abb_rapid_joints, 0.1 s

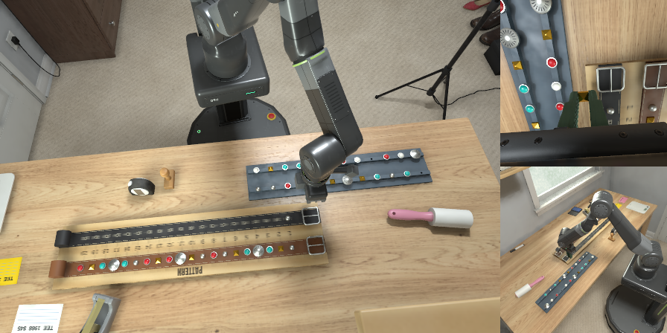R joints -22 51 80 0 49 -62, 587 139 91, 0 0 -100, 99 -12 0, 14. Torso joints 450. Base. Camera 870 -47 928, -43 5 -90, 21 98 -5
MoveAbsJ [-21.6,50.9,80.3,0.4,48.9,-61.9], vmax, fine, tool0;
g_MoveTo 13.9;
Set_torso [450.0];
Set_base [0.0,0.0,0.0];

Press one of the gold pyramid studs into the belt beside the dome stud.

MoveAbsJ [-15.9,51.9,78.8,0.0,49.3,-67.3], vmax, fine, tool0;
g_MoveTo 0.3;
Set_base [-0.1,0.2,0.0];
